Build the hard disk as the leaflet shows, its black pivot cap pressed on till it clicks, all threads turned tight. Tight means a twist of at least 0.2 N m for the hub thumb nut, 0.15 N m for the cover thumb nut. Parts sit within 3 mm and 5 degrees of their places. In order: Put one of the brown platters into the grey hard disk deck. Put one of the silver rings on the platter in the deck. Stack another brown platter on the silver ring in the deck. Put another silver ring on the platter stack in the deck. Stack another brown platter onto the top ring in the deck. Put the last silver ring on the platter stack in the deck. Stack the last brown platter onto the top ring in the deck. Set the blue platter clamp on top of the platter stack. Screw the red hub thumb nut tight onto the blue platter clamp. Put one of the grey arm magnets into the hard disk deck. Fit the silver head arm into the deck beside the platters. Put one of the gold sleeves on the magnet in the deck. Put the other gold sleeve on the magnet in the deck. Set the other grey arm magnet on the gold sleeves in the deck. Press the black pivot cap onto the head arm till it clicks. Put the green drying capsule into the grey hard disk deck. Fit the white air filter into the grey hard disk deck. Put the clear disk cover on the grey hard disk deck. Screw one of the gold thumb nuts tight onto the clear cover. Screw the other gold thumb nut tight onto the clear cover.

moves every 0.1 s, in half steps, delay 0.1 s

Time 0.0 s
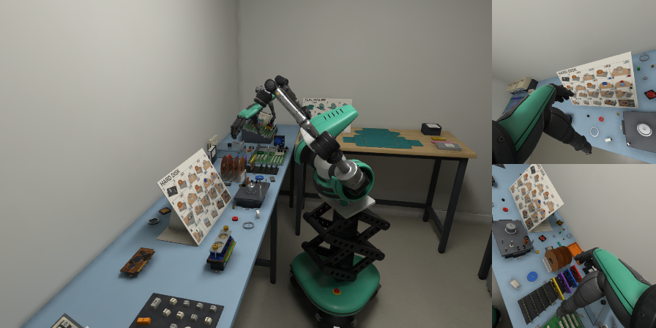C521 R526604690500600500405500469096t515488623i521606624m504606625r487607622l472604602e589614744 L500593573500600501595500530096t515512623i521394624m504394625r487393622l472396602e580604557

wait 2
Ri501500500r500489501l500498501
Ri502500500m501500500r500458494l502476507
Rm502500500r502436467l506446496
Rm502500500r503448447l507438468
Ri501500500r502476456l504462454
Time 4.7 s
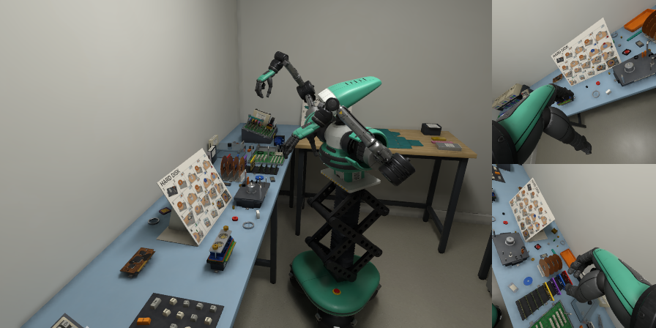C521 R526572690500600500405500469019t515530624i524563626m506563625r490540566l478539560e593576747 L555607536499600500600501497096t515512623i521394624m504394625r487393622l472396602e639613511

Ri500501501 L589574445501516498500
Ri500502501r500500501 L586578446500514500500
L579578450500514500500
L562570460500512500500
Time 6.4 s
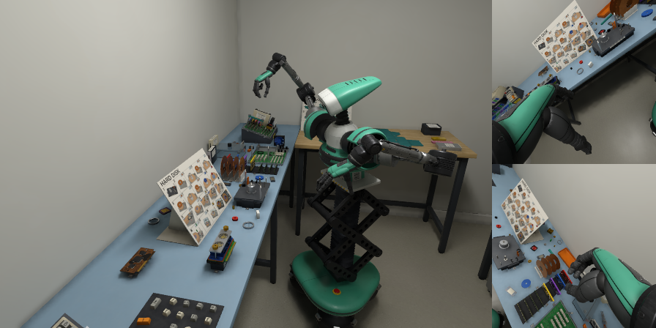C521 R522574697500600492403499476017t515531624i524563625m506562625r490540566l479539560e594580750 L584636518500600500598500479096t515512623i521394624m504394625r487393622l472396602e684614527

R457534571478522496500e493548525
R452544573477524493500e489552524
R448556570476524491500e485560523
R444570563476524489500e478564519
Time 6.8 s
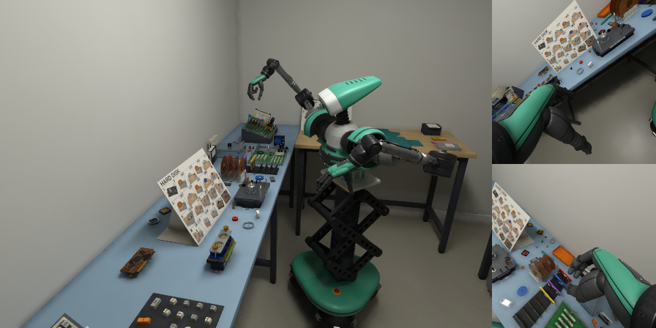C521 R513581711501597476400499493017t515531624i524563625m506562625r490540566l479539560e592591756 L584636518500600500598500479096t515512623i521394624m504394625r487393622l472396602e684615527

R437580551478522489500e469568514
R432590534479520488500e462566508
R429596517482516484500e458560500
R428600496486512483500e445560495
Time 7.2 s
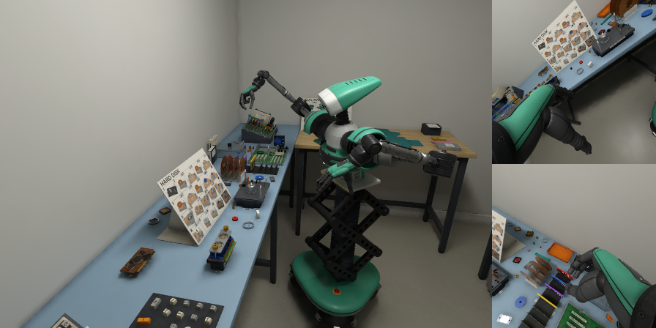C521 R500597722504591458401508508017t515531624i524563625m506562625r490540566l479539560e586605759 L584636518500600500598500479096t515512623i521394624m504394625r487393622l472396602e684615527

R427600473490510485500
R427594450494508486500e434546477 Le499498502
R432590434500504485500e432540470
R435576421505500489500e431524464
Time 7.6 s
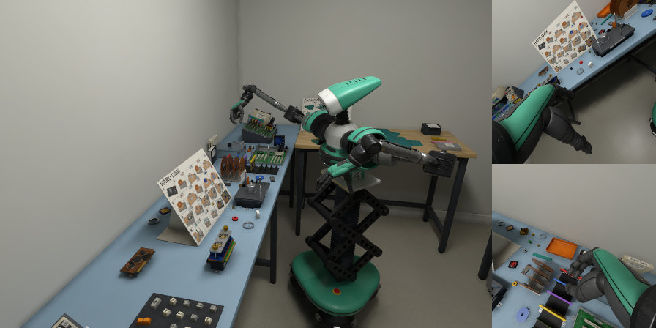C521 R485619717512586450403522514017t515531624i524563625m506562625r490540566l479539560e573617756 L584636518500600500598500479096t515512623i521394624m504394625r487393622l472396602e684615527

R440568412510500493500e431512457
R446554405516500496500e436502454
R453542405519498499500e436496448
R458532409522496502500e444486448
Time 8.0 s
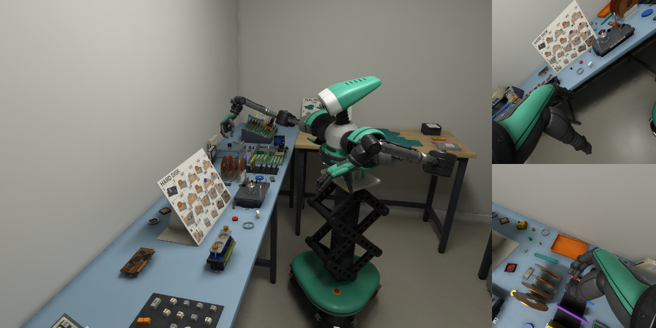C521 R472634698518588456405527516017t515531624i524563625m506562625r490540566l479539560e558620747 L584636518500600500598500479096t515512623i521394624m504394625r487393622l472396602e684615527

R462522416524498505500e450474448
R467512426524498509500e456468450
R472502438526498512500e465468455
R476498447525500514500e469470456
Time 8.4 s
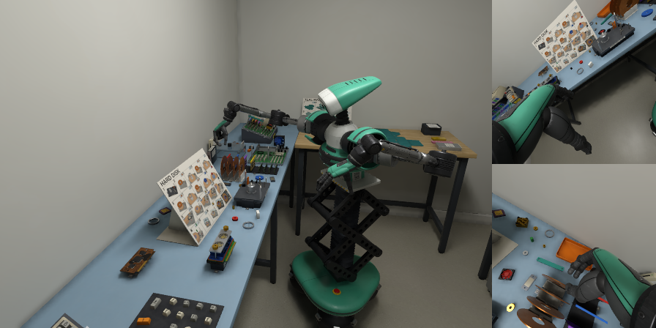C521 R463639681516595472404521518017t515531624i524563625m506562625r490540566l479539560e547616735 L584636518500600500598500479096t515512623i521394624m504394625r487393622l472396602e684615527

R477492456523500513500e476470460
R479488465521500512500e483464464
R483486474519500512500e489472472
R487486482515500513500e492478479
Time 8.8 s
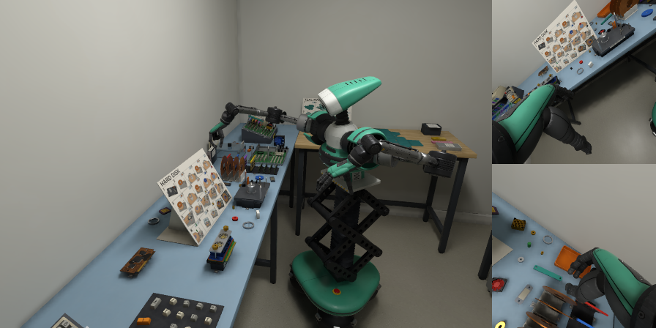C521 R457638672508599490403509520017t515531624i524563625m506562625r490540566l479539560e541609726 L584636518500600500598500479096t515512623i521394624m504394625r487393622l472396602e684615527

R491492487512500510500e496484486
R492488491508500507500e496484486
R497494495
hold
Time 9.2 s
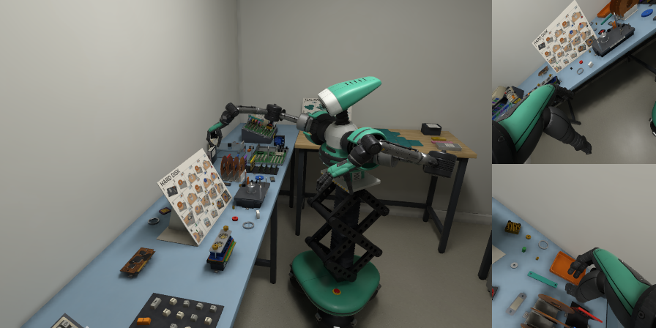C521 R455636669500600499402501521017t515531624i524563625m506562625r490540566l479539560e540605722 L584636518500600500598500479096t515512623i521394624m504394625r487393622l472396602e684615527

hold
hold
R499512502
R499522502
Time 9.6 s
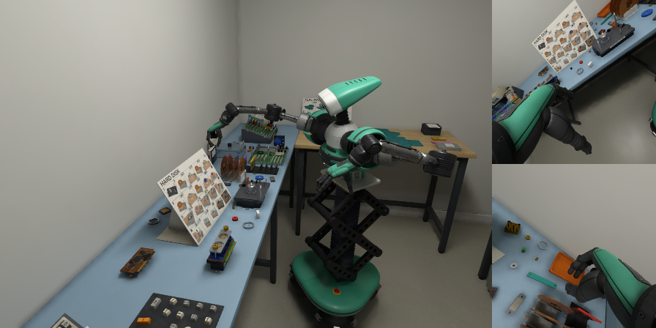C521 R455636669500600500402500521017t515531624i524563625m506562625r490540566l479539560e540604722 L584636518500600500598500479096t515512623i521394624m504394625r487393622l472396602e684615527

R501526502500502500500
R502524501
R500516500
hold
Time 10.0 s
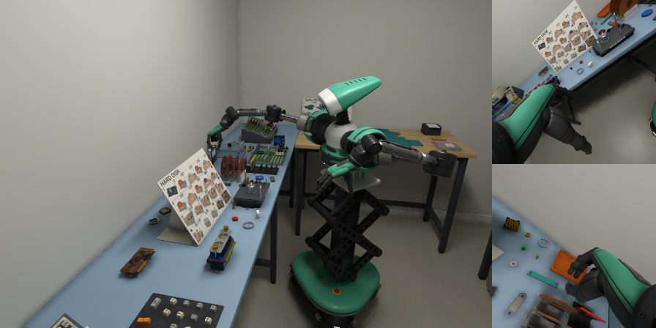C521 R455641669500600500402500522017t515531624i524563625m506562625r490540566l479539560e540606723 L584636518500600500598500479096t515512623i521394624m504394625r487393622l472396602e684615527

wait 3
B499500499
B491501495
B479501489
B472502485
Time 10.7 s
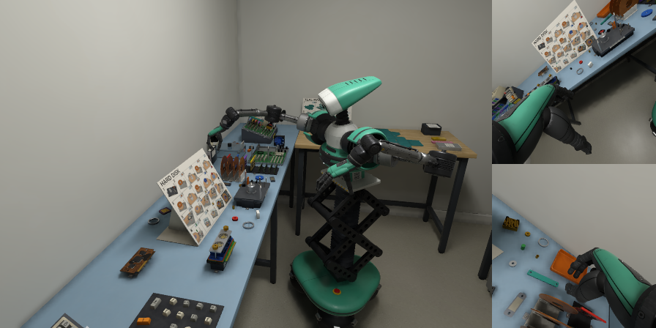C521 R455642670501600500403500522017t515531624i524563625m506562625r490540566l479539560e542607724 L583636519501600500598499478096t515512623i521394624m504394625r487393622l472396602e684615527

B477501488
hold
hold
hold
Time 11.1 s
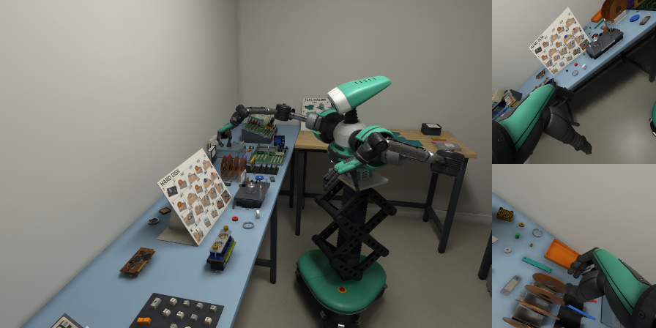C521 R468640679499600499403499525017t515531624i524563625m506562625r490540566l479539560e553607729 L592635523499600499597501475096t515512623i521394624m504394625r487393622l472396602e689615528

hold
hold
hold
R506496502
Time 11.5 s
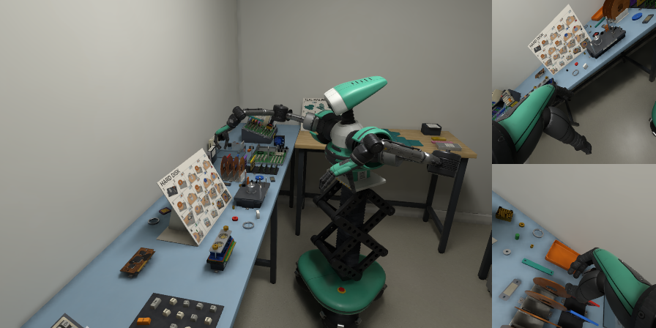C521 R464642678500600500403500525017t515531624i524563625m506562625r490540566l479539560e552607729 L588636522500600500597500475096t515512623i521394624m504394625r487393622l472396602e688615527

hold
hold
hold
R502510501
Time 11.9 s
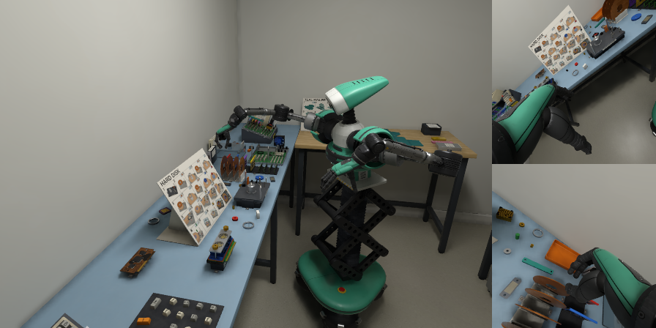C521 R465642678500600500403500525017t515531624i524563625m506562625r490540566l479539560e553607729 L588636522500600500597500475096t515512623i521394624m504394625r487393622l472396602e689615528

R504520499
R502528499500498500500
R499530498
R499524498
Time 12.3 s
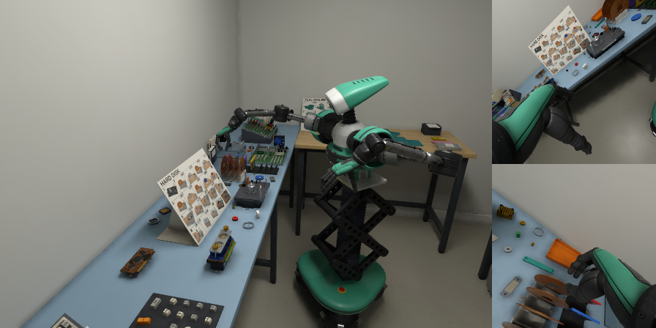C521 R466645678500600500403500525017t515531624i524563625m506562625r490540566l479539560e553608729 L589636522500600500597500475096t515512623i521394624m504394625r487393622l472396602e689615527

R500514500
hold
R502500501
hold
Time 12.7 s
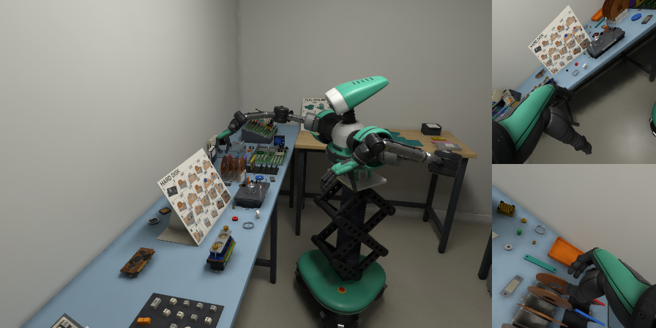C521 R465649678500600500403500525017t515531624i524563625m506562625r490540566l479539560e552610730 L589636522500600500597500475096t515512623i521394624m504394625r487393622l472396602e689615527

hold
hold
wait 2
R499518502
R497538503
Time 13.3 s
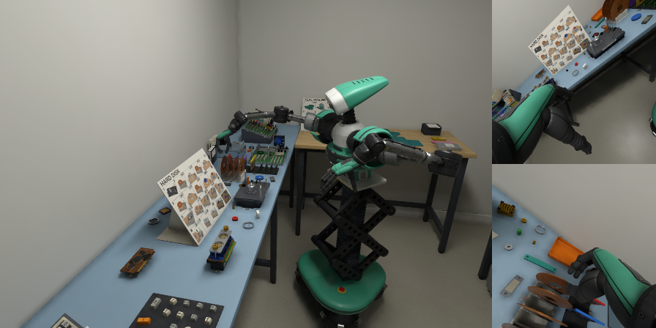C521 R465649678500600500403500524017t515531624i524563625m506562625r490540566l479539560e553610730 L589636522500600500597500475096t515512623i521394624m504394625r487393622l472396602e689615527

R497542503
R499532502
R500518500
hold
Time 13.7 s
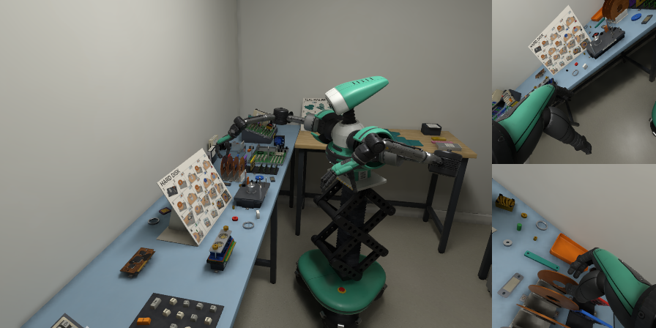C521 R465657678500600500403500524017t515531624i524563625m506562625r490540566l479539560e553612730 L589636522500600500597500475096t515512623i521394624m504394625r487393622l472396602e689615527

hold
hold
Rt500505500i500496500m500495500
hold
Rt500505500i500495500m500495500
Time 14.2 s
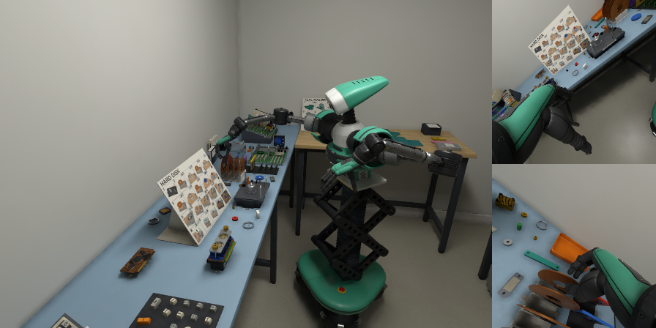C521 R465657678500600500403500524013t515533624i524561625m506560625r490540566l479539560e553613730 L589636522500600500597500475096t515512623i521394624m504394625r487393622l472396602e689615527

Rt500505500i500495500m500495500
Rt500504500i500495500m500495500
Rt500504500i500495500m500495500
Rt500505500i500495500m500496500
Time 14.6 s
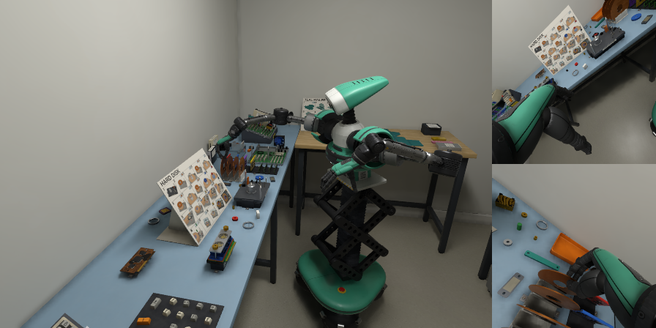C521 R465657678500600500403500524001t515538625i524555625m506554626r490540566l479539560e553613730 L589636522500600500597500475096t515512623i521394624m504394625r487393622l472396602e689615527

Rt500507498i499497499m500497498
Rt502523489i497490495m499490493r500500497l500501498
Rt505537479i496483491m499483489l500500497
R500490500t506539475i495480489m498480487r500500497l501500497
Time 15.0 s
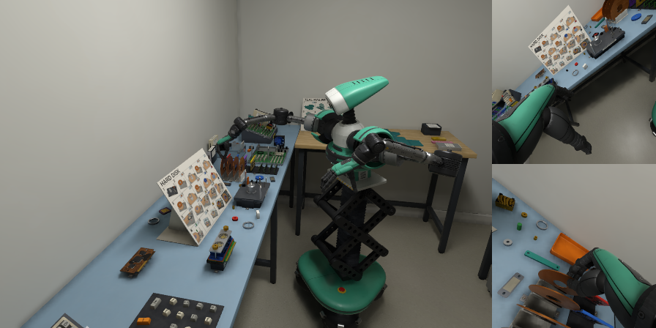C521 R465657678500600500403500524000t515541624i523553625m506553625r490540565l479539559e553613730 L589636522500600500597500475096t515512623i521394624m504394625r487393622l472396602e689615527

R500472500t507538476r500500497l501500497
R500446500r500500497e501476496
R500422500t505537477r500500497l500500498
R504404493511486499500i495481490r500500497l500500498
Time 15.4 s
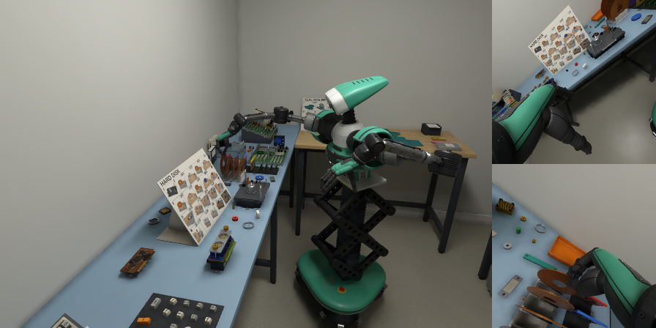C521 R465650678500600500403500524000t516542623i524552625m507552625r490540561l479539555e553611730 L589636523500600500597500475096t515512623i521394624m504394625r487393622l472396602e689615527

R509396484529462494500
R517396470545444490500r500501497l500501498
R525400457551436490500e492444450
R536414442553434490500e496446449
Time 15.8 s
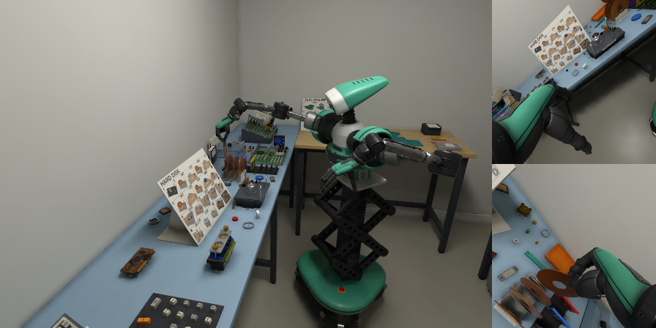C521 R467628674501597523400503495000t516542623i523553625m507552625r490540558l479540553e551602724 L589636523500600500597500475096t515512623i521394624m504394625r487393622l472396602e689615527

R550430429553434490500r500501499l500501499e496456449
R559454419553436490500e496466449
R565474411552436492500e499466452
R568502407552436492500r499501499l500501499
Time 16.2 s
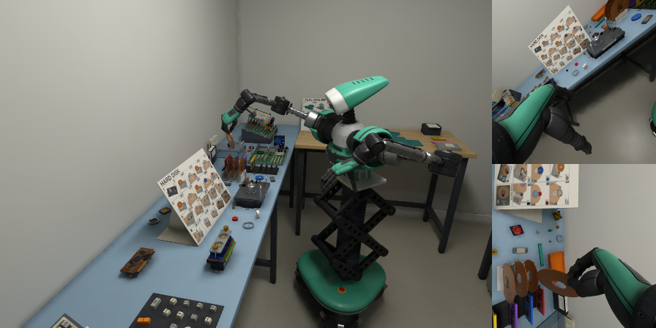C521 R478614660488581557414520453000t516542623i523553625m507552625r490542557l478541552e550592713 L589636522500600500597500475096t515512623i521394624m504394625r487393622l472396602e689615527

R570518408552436492500
R569534412554438493500
R569544414554438493500
R568550418554438493500e497494445
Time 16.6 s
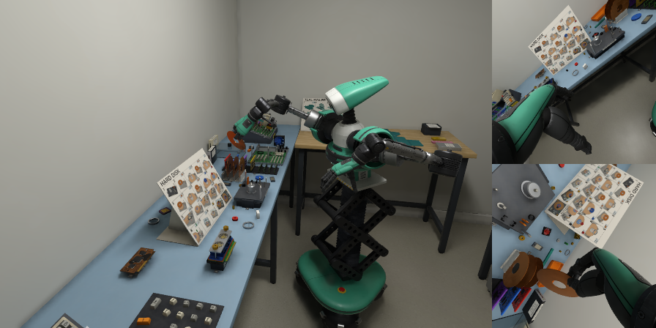C521 R492618641460556573444548432000t516542623i523553625m507552625r490542556l478542551e549589703 L589636522500600500597500475096t515512623i521394624m504394625r487393622l472396602e689615527

R564556423554438495500e500494444
R563562427556438495500e500500442
R562568430556438495500e499508439
R559572434555440497500e501510438
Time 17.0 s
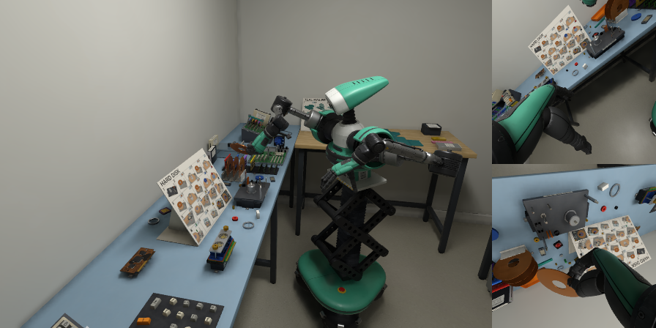C521 R504630624429528564478577441000t516542623i523553625m507552625r490542556l478542551e549588690 L589636522500600500597500475096t515512623i521394624m504394625r487393622l472396602e689615527

R556574437556440500500e504512437
R552580442556440500500e505516439
R549582447556440502500e510514438
R541580460551446502500e507520448
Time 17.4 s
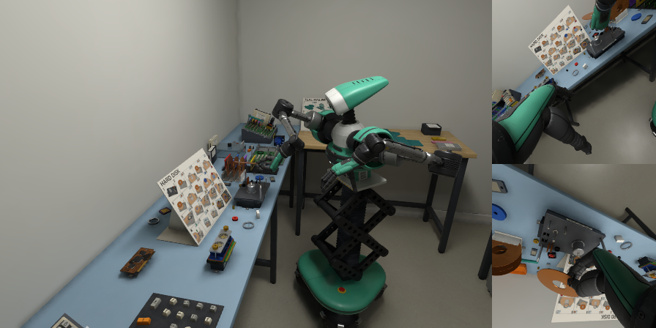C521 R515646610406507534498596473000t516542623i523553625m507552625r490542556l478542551e549591677 L589636522500600500597500475096t515512623i521394624m504394625r487393622l472396602e689615527

R529566473543458502500e505520460
R515548485527472500500e503516474
R506528495513488499500
R500512500
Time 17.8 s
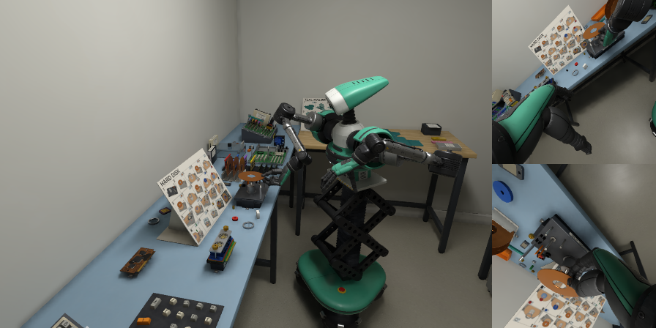C521 R519658603400501508501600500000t516542623i523553625m507552625r490542556l478542551e551595667 L589636522500600500597500475096t515512623i521394624m504394625r487393622l472396602e689615527

hold
R500498500498500499500
Rt503537477i496481490m497480487r500501500
hold
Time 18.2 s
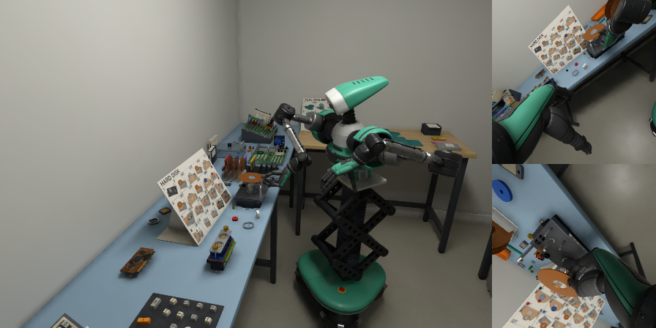C521 R519659603400501508501600500000t516542623i523553625m507552625r490542556l478542551e551595667 L589636522500600500597500475096t515512623i521394624m504394625r487393622l472396602e689615527

hold
hold
Ri495482491
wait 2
R500506500500500492500
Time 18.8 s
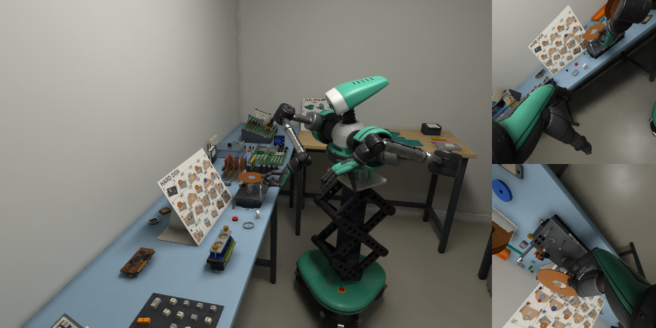C521 R519659603400501508501600500000t516542623i524552625m507552625r490543556l478542551e551595667 L589636522500600500597500475096t515512623i521394624m504394625r487393622l472396602e689615527

R498514499499500483500
R498518499498500479500
R498518499500500477500
R498516499501498484500
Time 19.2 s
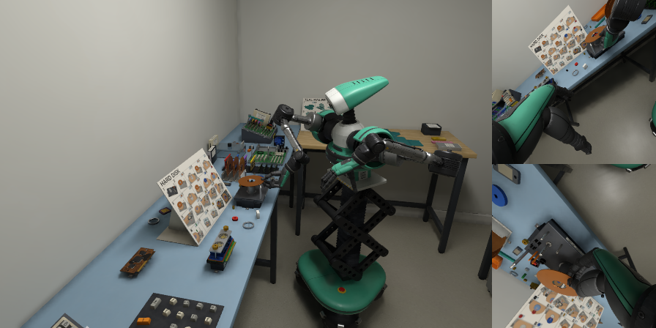C521 R519663603401513508513599499000t516542623i524552625m507552625r490543556l478542551e549597669 L589636522500600500597500475096t515512623i521394624m504394625r487393622l472396602e689615527

R498516499500498492500
R500516500499500498500
R500516500
R500514500
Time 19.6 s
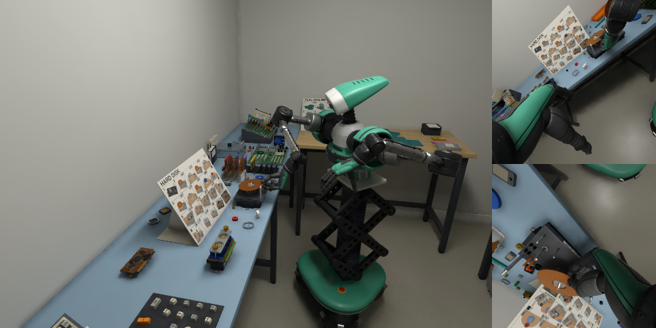C521 R519667603402519507519598499000t516542623i524552625m507552625r490543556l478542551e548599670 L589636522500600500597500475096t515512623i521394624m504394625r487393622l472396602e689615527

R500516500
R502516501
R499516502501500498500
R499510502500500494500
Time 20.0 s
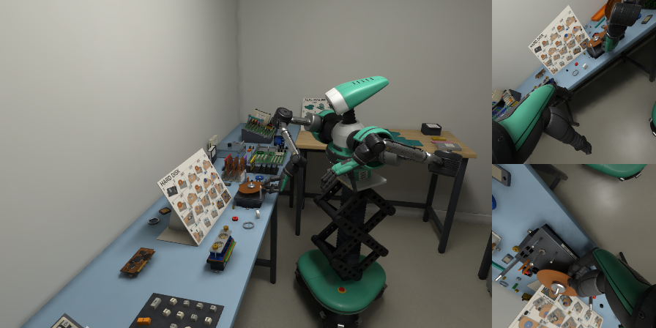C521 R519670603402519507519598500000t516542623i524552625m507552625r490543556l478542551e548601670 L589636522500600500597500475096t515512623i521394624m504394625r487393622l472396602e689615527

R500504500499500489500
R498500499497500480500
R498500501498500470500
R498500501497500466500
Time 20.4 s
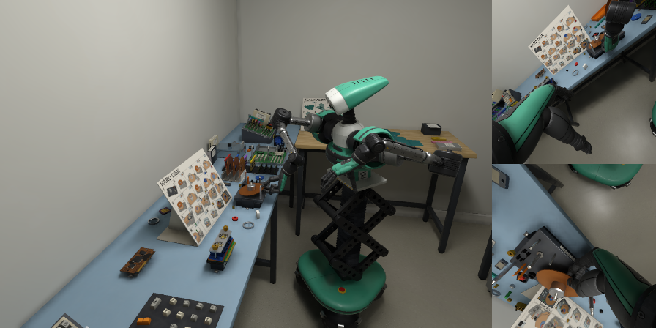C521 R519672603405530507530595499000t516542623i524552625m507553625r490543556l478542551e547603672 L589636522500600500597500475096t515512623i521394624m504394625r487393622l472396602e689615527

R498500501497500466500e493504525
R498500501498500470500t504536478m497479487
R498498499498500479500
R498500499499500487500
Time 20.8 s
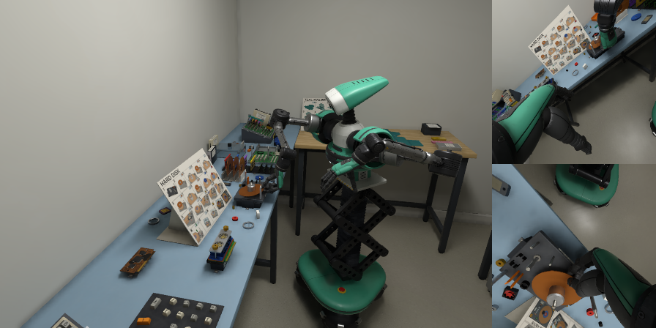C521 R519673603414551506551586497000t516543623i525553625m507553625r490543556l478542551e545604676 L589636522500600500597500475096t515512623i521394624m504394625r487393622l472396602e689615527

hold
Rm497478485
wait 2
Li499500500m500507500r500502500
Li497500500m500533494r500520501l501508504
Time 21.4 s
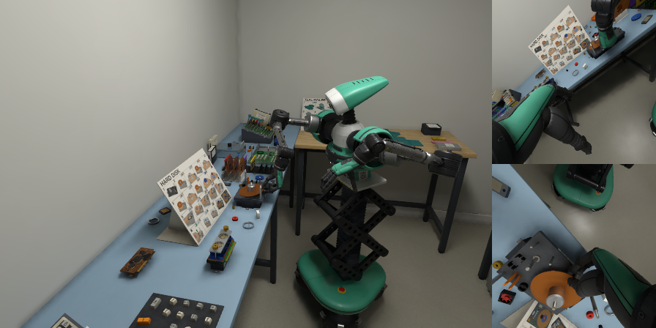C521 R519673603416554506554584497000t516543623i525553625m507553625r490543556l478542551e545605677 L589636522500600500597500475096t515512623i521394624m504394625r487393622l472396602e689615527

Li495500500m501556473r501552487l503537506
Rt504535479i494481490 Li495500500m502551457r502563457l507561486
Lm502528460r502543447l506555457
Lm501508478r502515460l505527453
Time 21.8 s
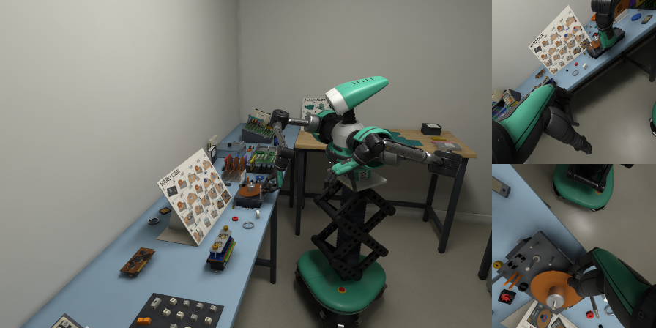C521 R519673603416554506554584497000t516543623i525553625m507553625r490543556l478542551e545605677 L589636522500600500597500475076t515512623i517395624m505448601r488445608l474434608e689615527

Lm501503491r501501486
Lm500501494r500500498l500499493
Lm500500496r500500498l500500498
Ll500500498
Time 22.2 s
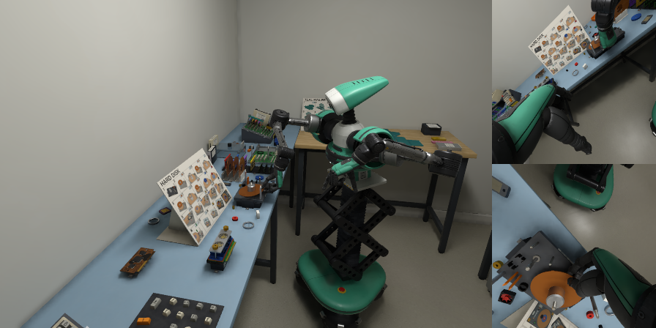C521 R519673603416554506554584497000t516543623i525553625m507553625r490543556l478542551e545605677 L589636522500600500597500475072t515512623i515395624m506457577r490460569l479461561e689615527

Ll500500498
Lr500500498
hold
hold
Rt504534480m497477485
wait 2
Rt503531483i494483491m498479486 L476512505500498500500t500499500i500504501
Rt501515494i497492497m499490495 L449526512500496500500t500494502i500512502
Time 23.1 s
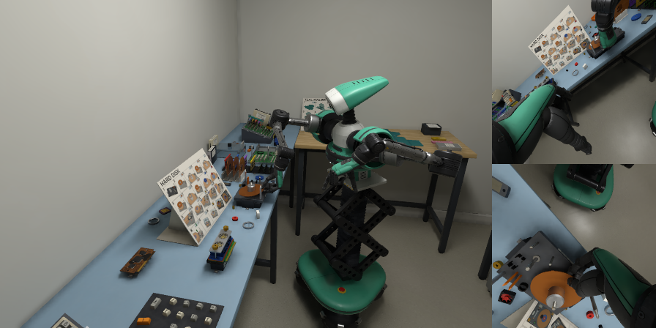C521 R519673603416554506554584497000t516543623i525553625m507553625r490543556l478542551e545605677 L589636522500600500597500475072t515512623i515395624m506456574r490460566l479461560e689615527

R502498501t500500499i499500500m501500500 L422538519500494500500t500489501i500517501
R502496501498500499500t500499500i498502500m500501500 L405542525500492500500t500485501i500514501
R506494500t500499500i499502500m500502500 L397544526500492500500t500488500i500504500
R513492499t500499500i499502500 L394544528499492502500i500501500
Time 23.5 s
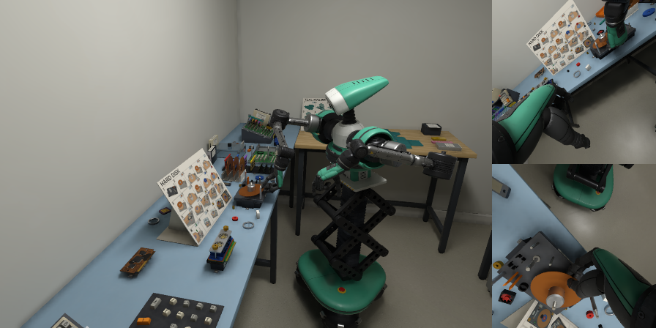C521 R519672603416554506554584497000t516540623i526555626m507555626r490543556l478542551e545605677 L573643526501600500598499480053t515501625i515411625m506456574r490460566l479461560e678614521

R523492498t501497499i500503499m500503499 L394544528499492502500t500492501i501513500m500500499r500499499l500499499
R534492497t500494500i499505500m499506499r500498503l501498504 L394544528498492501500t500498500i500501500m500500499r500499500l500499500
R545488496t500495501i499504500m499504499r500497504l500499503 L392544527498490501500t500491500i500506500
R549480504498504499500r500498507l501498506 L392544529499490502500t500500499i500495499m500500501r500500501
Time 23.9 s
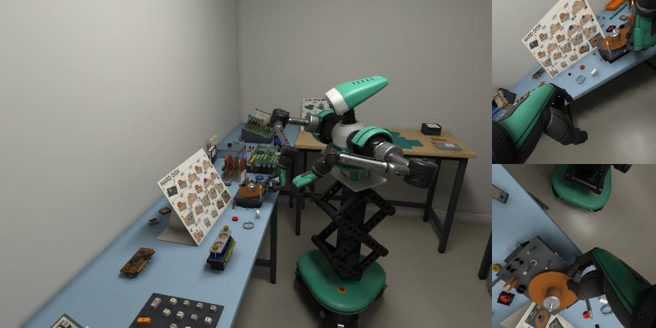C521 R524671602416554505554584496006t516537623i525558625m507558625r490542557l478541552e545604677 L551652532501600500599499485039t515492625i516419626m506456574r490460565l478461559e656619514

R536470540491526495500t499498501l500499503 L392544529499490502500i500498500m500500501e395524503
R518464580481548493500r500500504l500500503e494476579 L394544528498492501500
R505460604474560490500l500500502e496482609 L394544528497492503500
R501458611472564490500r500500502e502488621 L394548528498490501500
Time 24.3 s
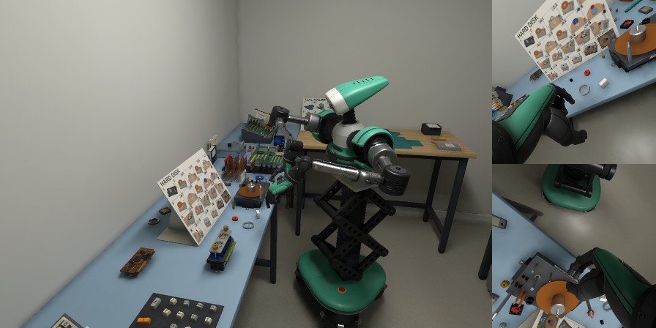C521 R531665610420557516554582481012t515534624i524560625m506561625r490540564l478540557e545600685 L528662537501600501600499492041t515491624i515415626m506456575r490460566l478460560e632624514

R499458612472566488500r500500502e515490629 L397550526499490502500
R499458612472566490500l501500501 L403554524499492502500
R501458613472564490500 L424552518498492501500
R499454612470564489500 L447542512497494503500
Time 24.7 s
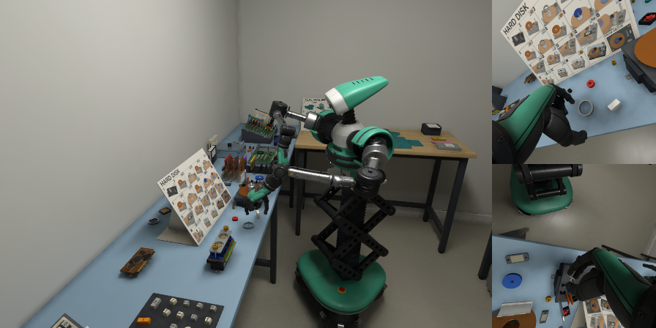C521 R532657635437569536542569441012t515533624i524560625m506561625r490540566l478539559e547599712 L506673543501600501600499498042t515492624i515414626m506456575r490460566l478460560e612630521

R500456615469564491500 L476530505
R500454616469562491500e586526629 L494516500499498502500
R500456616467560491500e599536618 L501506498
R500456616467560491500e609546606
